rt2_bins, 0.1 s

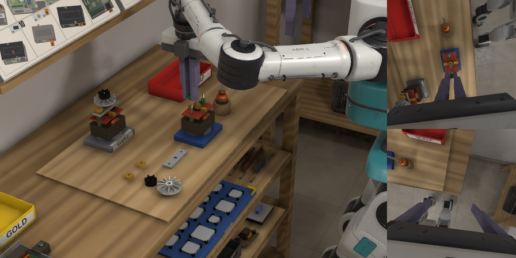R 355 -153 205, 0 0 -100, 0 -100 0, 128. L 488 264 149, 0 0 -100, -100 4 0, 12. Base. Camera -199 1517 955, 40 -74 -54, -89 -46 -3

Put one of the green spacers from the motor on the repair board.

0 128 128 128 128 128 128 0 132 137 130 128 128 128 239 128 128 128
